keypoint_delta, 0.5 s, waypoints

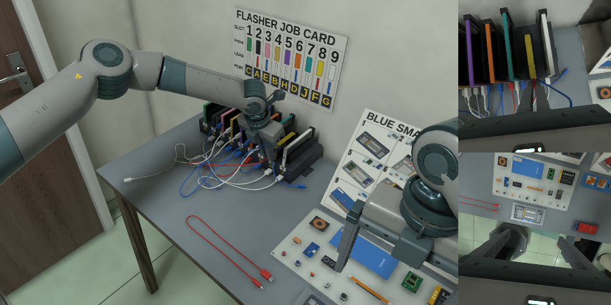R 223 469 249, 0 100 0, 77 0 -64, 128. L 112 665 789, 24 94 26, 73 0 -69, 8. Base. Camera 756, -1 64 77, 100 1 0

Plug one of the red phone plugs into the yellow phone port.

R500500500499499499499499499 L500500500512500489490500509 B500500500
